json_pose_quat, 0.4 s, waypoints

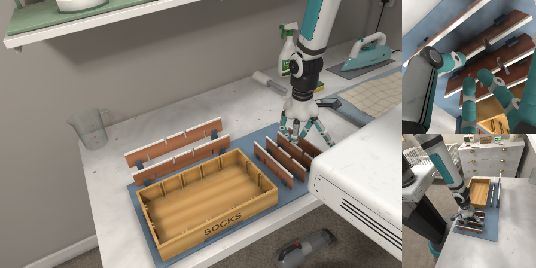R 434 -84 114, 0 0 -100, 11 99 0, 23, tips 0 -20 147, 112 -37 130, 11 16 147, -11 16 147, -112 -37 130. Camera -40 501 712, 71 -36 -61, -53 -84 -13
{"arm": {"position": [0.434, -0.084, 0.114], "rotation": [0.001, 0.056, 0.998, 0.001], "gripper": 0.023, "thumb": [0.000, -0.020, 0.147], "index": [0.112, -0.037, 0.130], "middle": [0.011, 0.016, 0.147], "ring": [-0.011, 0.016, 0.147], "little": [-0.112, -0.037, 0.130]}}

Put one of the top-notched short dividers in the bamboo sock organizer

{"arm": {"position": [0.434, -0.083, 0.107], "rotation": [0.001, 0.053, 0.999, -0.002], "gripper": 0.025, "index": [0.113, -0.037, 0.129], "middle": [0.012, 0.016, 0.147], "ring": [-0.012, 0.016, 0.147], "little": [-0.113, -0.037, 0.130]}}
